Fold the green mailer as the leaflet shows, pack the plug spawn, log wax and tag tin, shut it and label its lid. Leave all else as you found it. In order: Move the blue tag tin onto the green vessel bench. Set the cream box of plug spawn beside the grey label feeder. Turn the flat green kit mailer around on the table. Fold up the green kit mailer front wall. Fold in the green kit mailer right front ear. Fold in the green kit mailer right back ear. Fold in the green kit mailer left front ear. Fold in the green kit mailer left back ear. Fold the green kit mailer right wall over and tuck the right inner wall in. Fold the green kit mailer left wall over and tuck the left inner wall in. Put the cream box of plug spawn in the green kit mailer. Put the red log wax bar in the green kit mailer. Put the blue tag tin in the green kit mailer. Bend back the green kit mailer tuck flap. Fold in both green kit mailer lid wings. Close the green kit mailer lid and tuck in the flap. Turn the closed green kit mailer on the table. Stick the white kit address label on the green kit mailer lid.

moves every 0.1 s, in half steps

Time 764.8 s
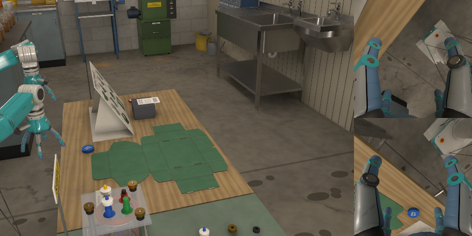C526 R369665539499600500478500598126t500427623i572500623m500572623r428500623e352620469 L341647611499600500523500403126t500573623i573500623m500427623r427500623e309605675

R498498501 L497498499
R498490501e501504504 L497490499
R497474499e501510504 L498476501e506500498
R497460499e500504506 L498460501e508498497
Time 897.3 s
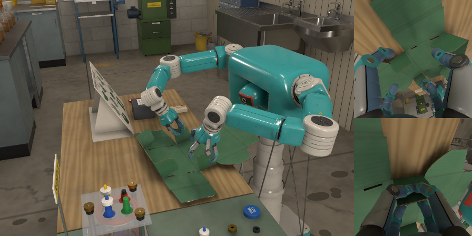C526 R497682593554583512579454460001t500494622i506500623m500508622r492500621e489626656 L519661515478588543421509440086t500550623i549500623m500450623r450500623e598621466

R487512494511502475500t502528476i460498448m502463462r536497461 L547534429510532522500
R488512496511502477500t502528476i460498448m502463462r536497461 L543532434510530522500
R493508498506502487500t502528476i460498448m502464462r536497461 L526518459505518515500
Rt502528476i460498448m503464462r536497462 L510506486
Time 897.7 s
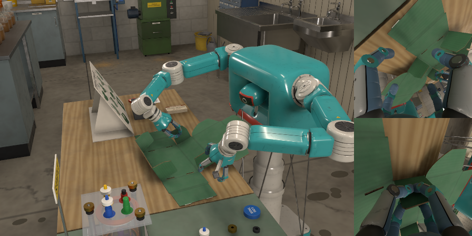C526 R495683592567573516571445456001t500495622i506500623m500508622r492500621e492631647 L527668502475581553410501456086t500550623i549500623m500450623r450500623e612623463

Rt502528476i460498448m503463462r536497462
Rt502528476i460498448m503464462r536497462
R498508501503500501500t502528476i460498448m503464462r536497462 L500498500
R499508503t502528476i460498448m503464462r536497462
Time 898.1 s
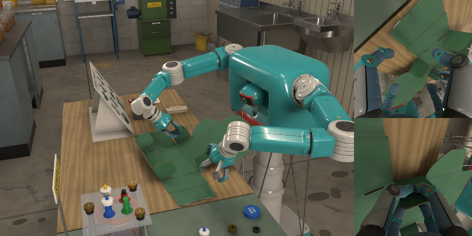C526 R495683592567572516570444456001t500495622i506500623m500508622r492500621e492631647 L527668502474581553410500457086t500550623i549500623m500450623r450500623e612623463

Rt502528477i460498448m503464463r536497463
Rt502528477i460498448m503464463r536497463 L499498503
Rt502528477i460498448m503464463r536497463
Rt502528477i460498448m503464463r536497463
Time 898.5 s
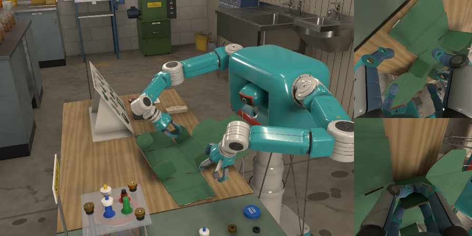C526 R495683592567572517570444456001t500495622i506500623m500508622r492500621e492631647 L527668502475581553410500457086t500550623i549500623m500450623r450500623e612623463

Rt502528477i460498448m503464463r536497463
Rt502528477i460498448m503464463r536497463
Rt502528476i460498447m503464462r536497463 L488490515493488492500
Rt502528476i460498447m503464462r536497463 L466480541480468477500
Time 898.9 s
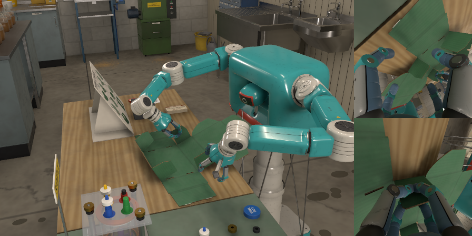C526 R495683592567572517571444456001t500495622i506500623m500508622r492500621e492631647 L526667503475582551411501454086t500550623i549500623m500450623r450500623e611623463

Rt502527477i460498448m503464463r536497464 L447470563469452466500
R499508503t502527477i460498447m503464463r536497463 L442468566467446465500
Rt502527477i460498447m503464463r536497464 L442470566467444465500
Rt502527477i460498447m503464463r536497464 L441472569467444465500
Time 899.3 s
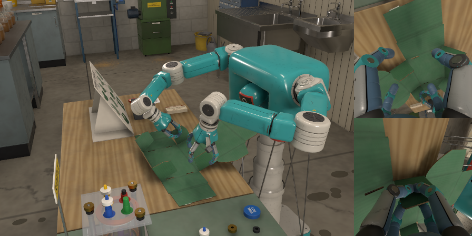C526 R495683592567572516570444456001t500494622i506500623m500508622r492500621e492631647 L515662516484596521435506424086t500550623i549500623m500450623r450500623e586617470

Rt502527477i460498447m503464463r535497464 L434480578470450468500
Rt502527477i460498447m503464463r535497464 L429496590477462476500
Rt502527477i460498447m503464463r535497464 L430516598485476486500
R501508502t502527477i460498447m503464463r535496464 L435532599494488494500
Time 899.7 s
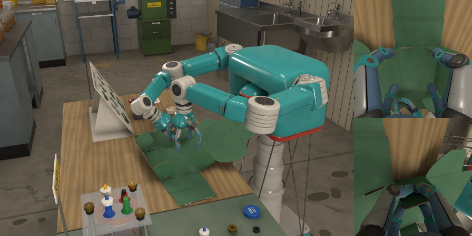C526 R495683592567572516570444456001t500494622i506500623m500508622r492500621e492631647 L500661534500600500460500408086t500550623i549500623m500450623r450500623e558613490

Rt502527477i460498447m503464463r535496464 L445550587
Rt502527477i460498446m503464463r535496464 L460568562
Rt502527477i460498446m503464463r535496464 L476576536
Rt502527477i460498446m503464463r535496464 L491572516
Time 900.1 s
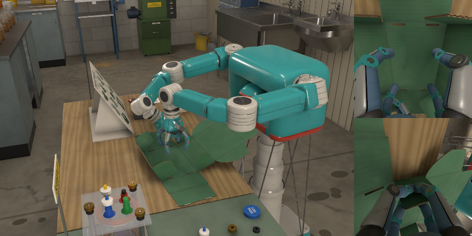C526 R495683592567572516570444456001t500495622i506500623m500508622r492500621e492631647 L491675548501600500462500407086t500550623i549500623m500450623r450500623e548620504

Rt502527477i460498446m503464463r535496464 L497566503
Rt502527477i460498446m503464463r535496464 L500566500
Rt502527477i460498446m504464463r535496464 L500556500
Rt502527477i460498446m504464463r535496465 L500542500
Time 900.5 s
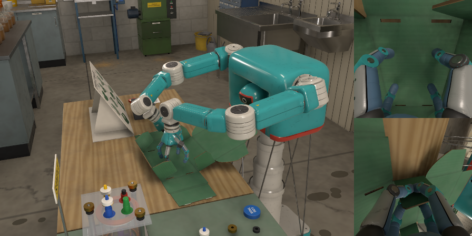C526 R495683592567572516570444456001t500495622i506500623m500508622r492500621e492631647 L491688549500600500462500408086t500550623i549500623m500450623r450500623e548628505

Rt502527477i460498446m504464463r535496465 L500530500
Rt502527477i460498446m504464463r535496465 L500526500
Rt501515490i472498477m502478485r521498485 L500520500
Rt500500499i499500500m500499500r501500500 L502520499i500500501r499500500
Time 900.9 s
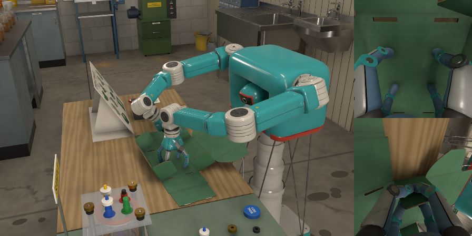C526 R495683592567572516571444456001t500494622i506500623m500509622r492500621e492631647 L491693549500600500462500408087t500550623i550500622m500450623r451500623e548630506

Rt500498500i501500500m500501500r499500500
Rt500498500i503500500m500503500r497500500
Rt500497500i503500500m500503500r496500500
Rt500492500i510500499m500508500r491500500
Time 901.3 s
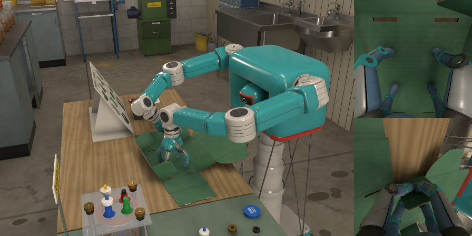C526 R495683592567572517571444456008t500491623i510500624m500512623r489500622e492631647 L491693549500600501462501408087t500550623i550500622m500450623r451500623e548630506

Rt500484500i517500499m500515500r484500501 Li499500502m500501501
Ri513500499m500512500 Lr498500501
Rt500492500i508500500m500506500r493500501
Rr499500501 Lm500501501
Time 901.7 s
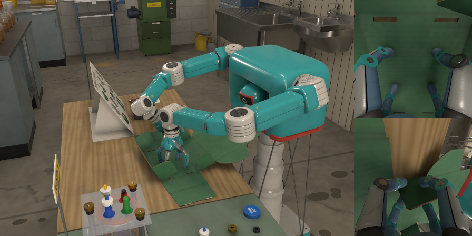C526 R495684592567572517571445456033t500477623i522500623m500523623r476500623e492631647 L491693549501600500462501408087t500550623i550500623m500450623r451500623e548630506

R502496499496500512500 Li499500502
R509492501491500535500 Lm500501501
R514488504486502551500m500500501
R516488505485502556500 Lr497500501
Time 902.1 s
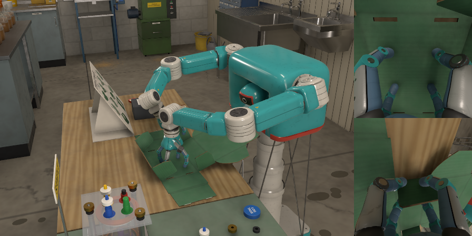C526 R497683592549586512581460458033t500476623i523500623m500523623r477500623e489625655 L491693549501600500462501408087t500550623i550500623m500450623r451500623e548630506

R518490502485500556500
R518492502485500556500 Lr497500500
R518492502485502556500
R518492502485502556500
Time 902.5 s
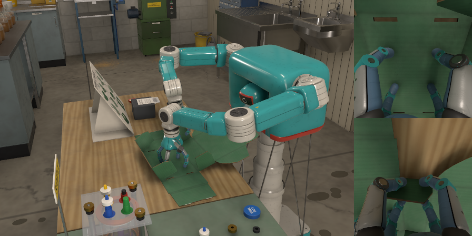C526 R499682593513599503591489460034t500476623i523500623m500523623r477500623e488615663 L491693549501600500462501408086t500550623i550500623m500450623r451500623e548630506

R518494502485500556500 Lr496500500
R518494504485500556500
R516496505485502556500
R516496503485502556500 Li499500501
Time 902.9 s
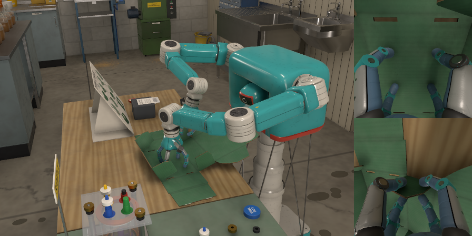C526 R501681593471595493588524460034t500476623i523500623m500523623r477500623e488609660 L491693549501600500462501408086t500550623i550500623m500450623r451500623e548630506

R511496501489502542500
R504496499495500521500 Lm500501500r496500500
hold
R500498500500500500500
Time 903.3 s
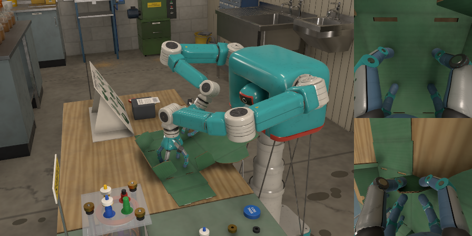C526 R503680593448584487580543457034t500476623i523500623m500523623r477500623e489609655 L491693549501600500462501408086t500550623i550500623m500450623r450500623e548630506

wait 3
R498500501t500503501i496500501m500495500r505500500 Li499500501
R498500501499500503500t500504501m500494500
R499500503t500504500i495500500r506500500 Lr495500501
R499500503499500503500t500506500i494500500m500494500r506500500
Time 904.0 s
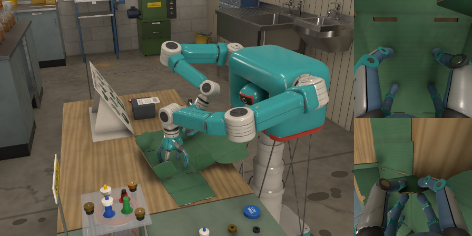C526 R503680594447584486579543457026t500479624i520500624m500519624r481500623e489609655 L491693549501600500462500408087t500550623i550500623m500450623r450500623e548630506

Rt500506500i493500500m500494500r506500500
R499500503499500503500t500505500i494500500m500494500r506500500
R499500503t500506499i493500499m500494499r506500499
R499500503501500502500t500506499i493500499m500494499r506500499 Lr495500500
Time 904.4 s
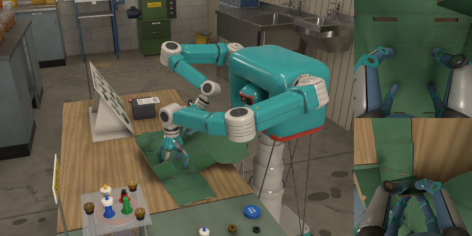C526 R503680594446583486579544457014t500486623i513500624m500513624r487500624e489610655 L491693549500600500462500408086t500550623i550500623m500450623r451500623e548630506

R499500503499500503500t500505500i494500500m500494500r506500500
R498500501500500500500t500505500i495500500m500495500r505500500
R490494497506500487500t500499500i499500500m500500499r503500500
R480490490510500473500t500513492i481500487m500480487r518500488
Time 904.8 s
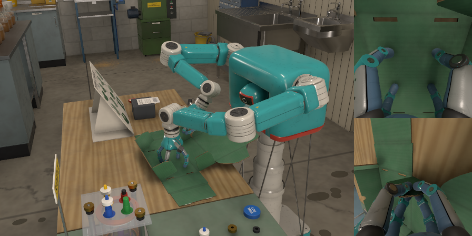C526 R502680595448584487580543457007t500489624i510500624m500510624r491500624e489609656 L491693549500600500462500408087t500550623i550500623m500450623r450500623e548630506

R475488488512498466500t500524481i466500469m500465469r533500470
R475490489511496464500t500531472i459500453m500459454r539500454
R473490490509498465500t500529474i461500456m500460456r538500456
R472492493509500465500t500528475 Lm500502501r494500500
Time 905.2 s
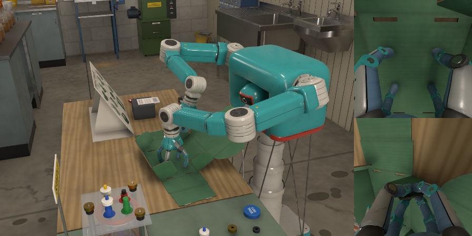C526 R498679592472596493589523461002t500493621i507500622m500508622r493500622e488608662 L491693549500600500462500408086t500550623i550500623m500450623r450500623e548630506

R471494491509500465500t500527476
R471496491509498465500 Li498500501
R471498491509500465500 Lr496500500
R471500489509500465500 Lr497500500
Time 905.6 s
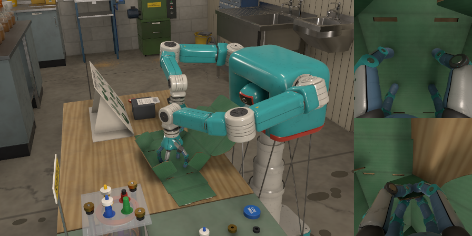C526 R494678591499600499593501462001t500493621i507500622m500507622r493500622e488611663 L491693549501600500462501408086t500550623i550500623m500450623r448500623e548630506

R471504489507500464500 Lr498500500
R471506489507502466500
R471510489509502465500 Lr499500500
R473512488509502465500
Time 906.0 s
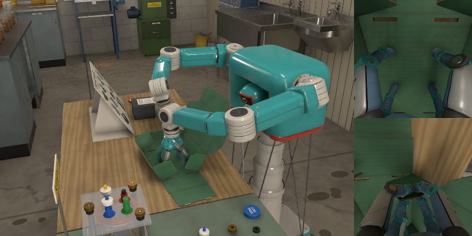C526 R489678589526596504589477461001t500493621i507500622m500507622r493500622e488617658 L491693549501600501462501408086t500550623i550500623m500450623r448500623e548630506

R473516488509502465500t500526478m500461456r538500456
R475518489508504468500 Lr499500500
R485514493504502480500 Lm500502500r501500500
hold
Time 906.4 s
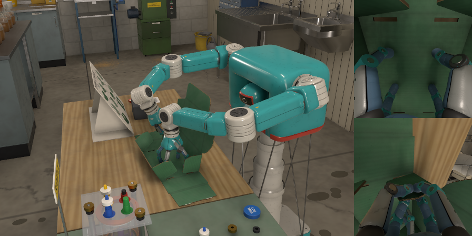C526 R485680588548588508581460458001t500493621i507500622m500508622r494500622e490623648 L491693549501600501462501408086t500550623i550500623m500450623r448500623e548630506

hold
R501506497 Lr502500500
R504506499 L504520501
R511506502 L514518504
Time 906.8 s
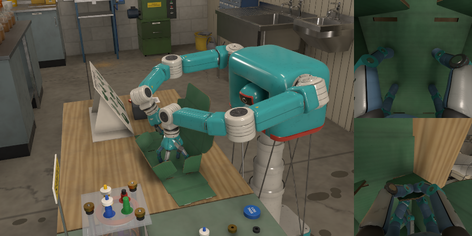C526 R485680588548588508581460458001t500493621i507500622m500508622r494500622e490623649 L491693549501600500462500408086t500550623i550500623m500450623r448500623e548630506

R523506507 L524516509m500502501r503500501
R534508512 L534516512r503500501
R539510516 L539516514m500499501r503500501
R539510516 L541516515r503500500
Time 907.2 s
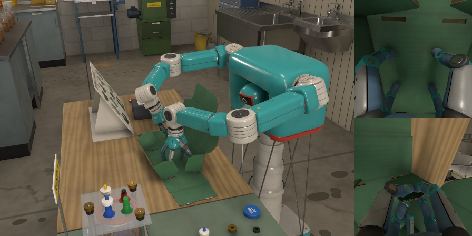C526 R490679589547588507582460458001t500493620i507500622m500508622r494500622e489622654 L496693551500600500462500408083t500550623i547500623m500454623r449500623e549630503

R540510518 L541516515i503500502m500497501r503500500
R542510517 L541516515i504500502m500496501r503500500
R543510519t500525480i461501457r538501456 L541516515i506500502m500495501
R541510520 L541518515i507500501r501500500
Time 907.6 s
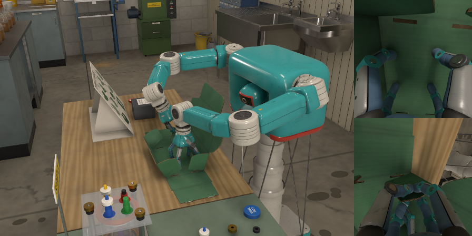C526 R497679592546588507582461458001t500493620i507500622m500508622r494500622e488622659 L503693554501600500462501408084t500550623i545500623m500452623r451500623e551630501

R538510519 L538518512i508500501m500495500r499500500
R527510512 L528518507i508500501
R515512507 Li508500501
R508512506i461501456m500460455r538501456 Li508500501r499500500
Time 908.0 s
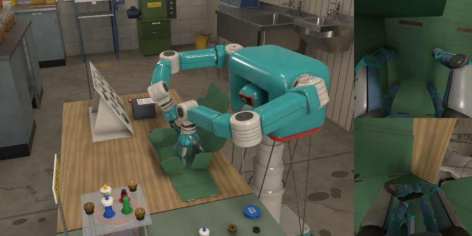C526 R501679594546588507582461458001t500493621i507500622m500508622r494500622e488621661 L507693556501600500462501408086t500550623i547500623m500450623r451500623e551631500

Li509500501
R506512504501500497500 L509516501i510500501r498500500
R499510504501510502500 L511510501
R492508503500520506500i461501456r538501456 L513504502i511500500
